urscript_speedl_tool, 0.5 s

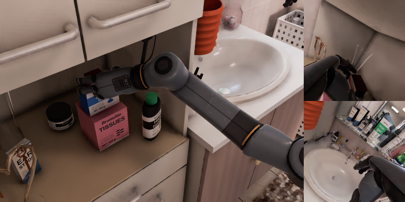R 447 343 823, 0 100 0, -62 0 78, 96, tips 17 -13 122, 29 106 124, 6 107 125, -18 107 121. L -157 457 643, -55 45 70, 79 0 61, 65, tips 17 -6 123, 27 -88 125, 6 -88 124, -13 -41 65. Camera 681, -1 64 77, 100 1 0

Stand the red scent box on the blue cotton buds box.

speedl(in_tool([0.000, 0.000, 0.000, 0.00, 0.00, 0.00]), a=5) # right
rq_move(0) # right
set_thumb([0.000, 0.000, 0.000]) # right
set_index([0.000, 0.000, 0.000]) # right
set_middle([0.000, 0.000, 0.000]) # right
set_ring([0.000, 0.000, 0.000]) # right
speedl(in_tool([-0.037, 0.001, -0.089, 0.00, 0.00, 0.00]), a=5) # left
rq_move(79) # left
set_thumb([0.000, 0.000, 0.000]) # left
set_index([0.000, 0.000, 0.000]) # left
set_middle([0.000, 0.000, 0.000]) # left
set_ring([0.000, 0.000, 0.000]) # left
